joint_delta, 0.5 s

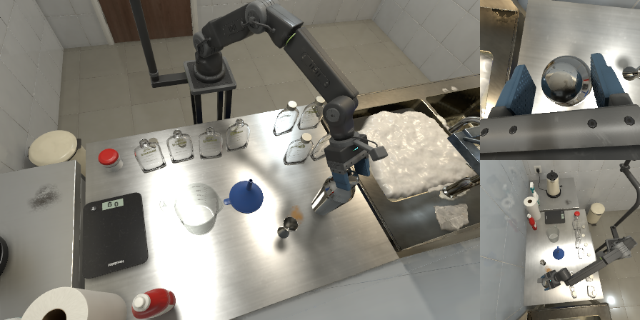R joints -25 44 64 -10 28 -166, 650 231 222, 67 22 -71, 31 -95 0, 66. Camera 829 -180 770, -47 22 -86, 29 95 9

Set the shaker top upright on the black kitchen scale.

R501513484502501498460
